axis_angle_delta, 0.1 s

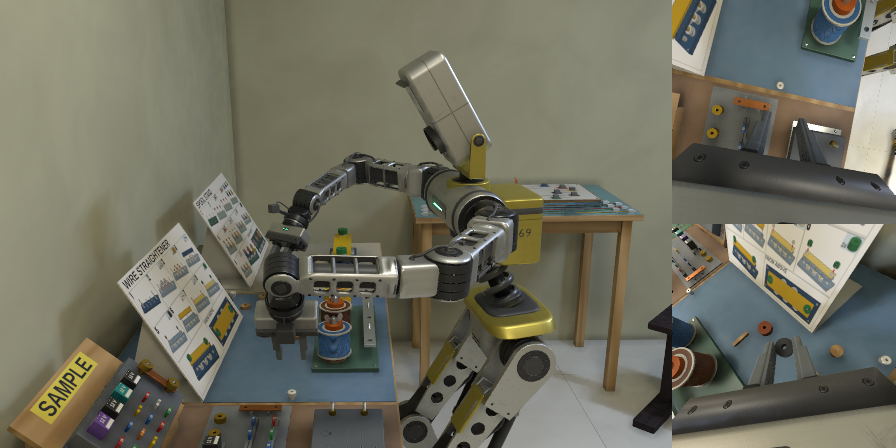R 517 -129 135, 49 51 -71, 73 -69 1, 24. L 501 380 147, -7 -41 -91, -99 17 0, 35. Base. Camera 555 1540 733, -12 -95 -28, -99 13 -2

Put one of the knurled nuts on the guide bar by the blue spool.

right position: -4.0 3.7 1.3; rotation: 0.00 0.00 1.00 4.5; gripper: 1.5
left position: 0.0 0.0 0.0
base: 0.0 0.0 0.0
